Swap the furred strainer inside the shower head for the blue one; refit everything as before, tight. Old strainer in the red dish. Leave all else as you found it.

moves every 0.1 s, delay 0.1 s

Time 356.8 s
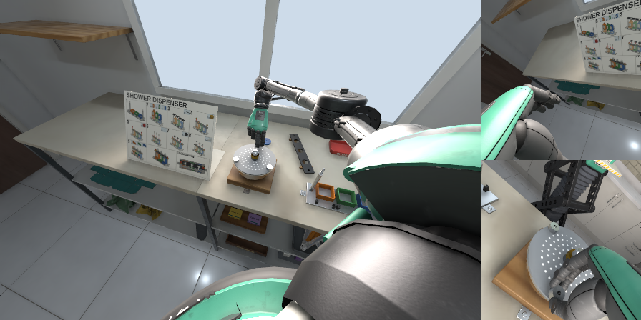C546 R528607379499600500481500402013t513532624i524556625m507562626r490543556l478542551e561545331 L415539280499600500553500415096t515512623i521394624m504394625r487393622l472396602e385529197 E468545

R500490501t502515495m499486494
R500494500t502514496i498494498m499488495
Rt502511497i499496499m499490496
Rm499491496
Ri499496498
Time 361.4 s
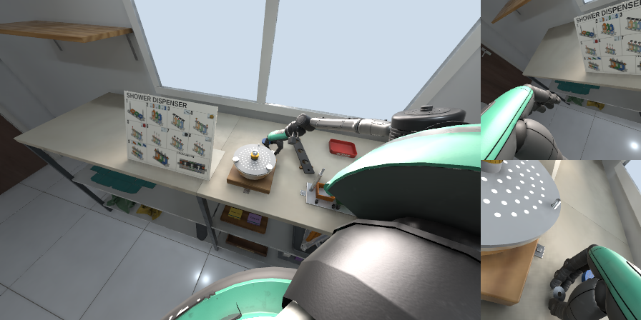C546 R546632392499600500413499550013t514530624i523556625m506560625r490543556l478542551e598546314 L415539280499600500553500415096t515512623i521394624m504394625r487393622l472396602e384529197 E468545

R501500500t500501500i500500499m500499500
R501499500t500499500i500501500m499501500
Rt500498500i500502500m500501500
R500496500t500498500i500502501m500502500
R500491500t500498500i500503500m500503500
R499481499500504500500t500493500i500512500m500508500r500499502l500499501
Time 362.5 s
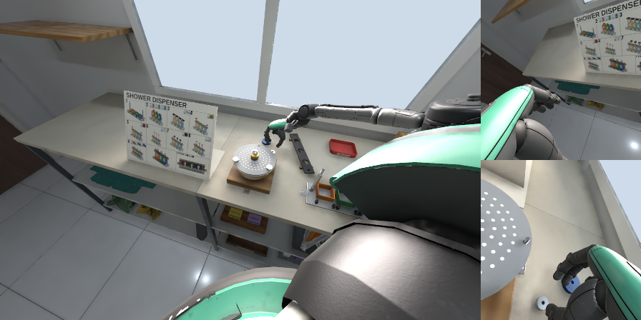C546 R544615390500600501427499569034t515522624i524571625m506571625r490540561l479539556e605538309 L415539280499600500553500415096t515512623i521394624m504394625r487393622l472396602e384529197 E468545

R485462489499520500500
R481466486499520500500r500500502l500500502
R476472481499520500500
R470480478500520500500
R468487475500521500500r500501501
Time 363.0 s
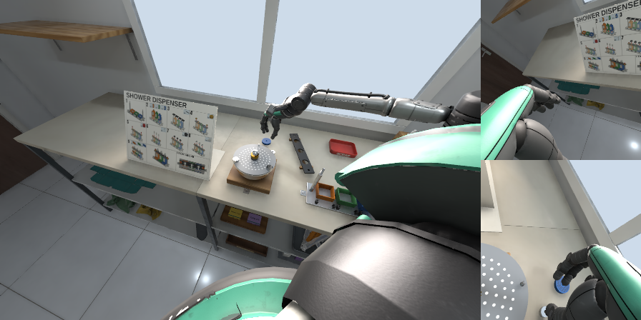C546 R535598383500600500455500589034t515522624i524571625m506571625r490539565l478539559e609534305 L415539280499600500553500415096t515512623i521394624m504394625r487393622l472396602e384529197 E468545

R466491474500521500500
R466493474499520501500
R465496474499520501500
R466498473500520500500e473507524
R466500473500520500500
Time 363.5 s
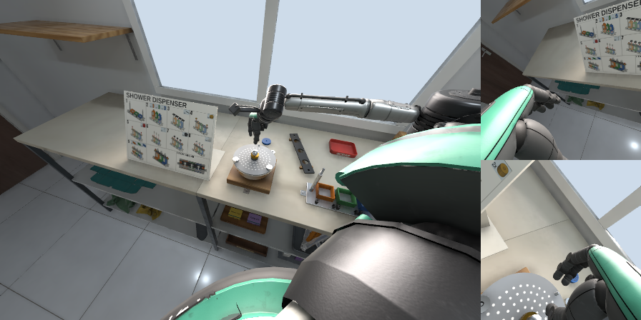C546 R518594370499600500489500599034t515522624i524571625m506571625r490540566l478539559e602537311 L415539280499600500553500415096t515512623i521394624m504394625r487393622l472396602e384529197 E468545

R467503474500520500500
R469514475499520500500
R475521480500520500500
R484526488500520499500
R492526494500520500500
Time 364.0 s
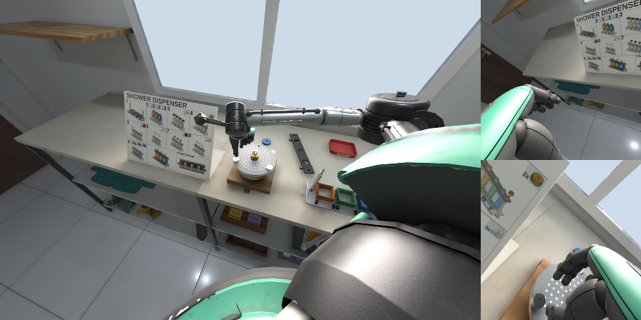C546 R504600358500600501524499597034t515522624i524571625m506571625r490540566l478539559e585543323 L415539280499600500553500415096t515512623i521394624m504394625r487393622l472396602e384529197 E468545

R498524497500520500500
R500518499500517500500
R501509500
hold
hold
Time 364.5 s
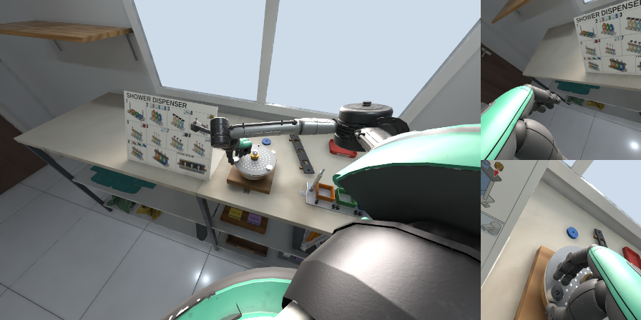C546 R503609357500600501548499588034t515522624i524571625m506571625r490540566l478539559e575550326 L415539280499600500553500415096t515512623i521394624m504394625r487393622l472396602e384529197 E468545

hold
Rt500504500i500495500m500496500
hold
Rt500504500i500495500m500496500
Rt500504500i500495500m500496500
Ri500495500m500496500
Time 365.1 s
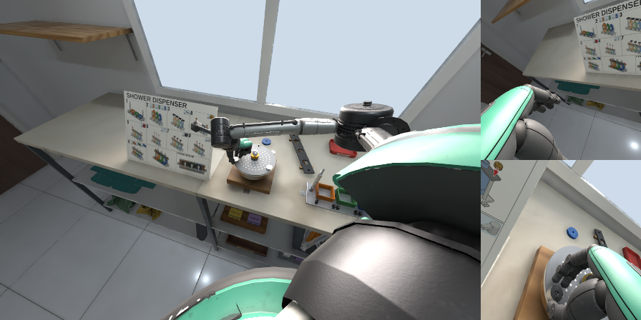C546 R503609357500600501548499588025t515526624i524565625m506567625r490540566l478539559e575550326 L415539280499600500553500415096t515512623i521394624m504394625r487393622l472396602e384529197 E468545

Rt500503500i500495500m500496500
Rt500504500i500495500m500496500
Rt500499500i500495500m500496500
Ri500499500m500495500
Rt500504499i499497499m500499499
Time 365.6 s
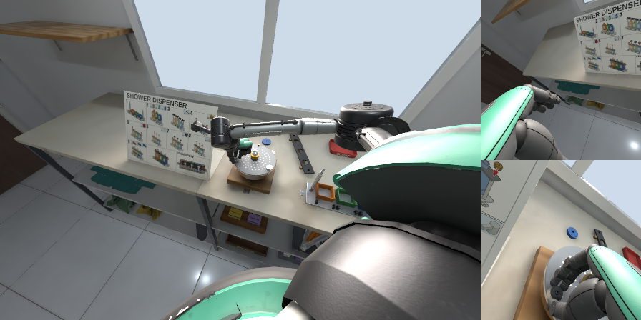C546 R503608357500600501548499588017t515528624i524559626m506561625r490540566l478539559e575550326 L415539280499600500553500415096t515512623i521394624m504394625r487393622l472396602e384529197 E468545

Rt501512497i499494498m500496498r500500498l501500498
Rt501516496i499492497m500495497r500500497
R499500499500497500500l501500497
R499500499500489500500i498492497m500494497r500500497
R500500499499480500500r500500497l500500498e517491496
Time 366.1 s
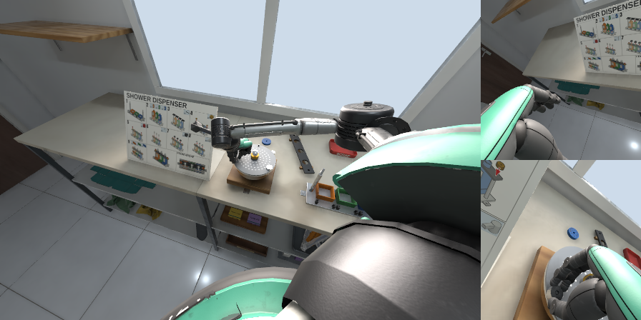C546 R503609357500600501545499589014t515531624i524558625m506560625r490540563l479540557e575550326 L415539280499600500553500415096t515512623i521394624m504394625r487393622l472396602e384529197 E468545

R500500499499473500500m500493497r500500497l500500498
R500500499500469500500t501514496r500500497l500500498
R500500498500467500500t501517495i498490497m499492497r500500497l500501498
R500500498500473500500t502518494i498489496m499491496l500501498
R500501498500485501500t502518494r500501498l500501498
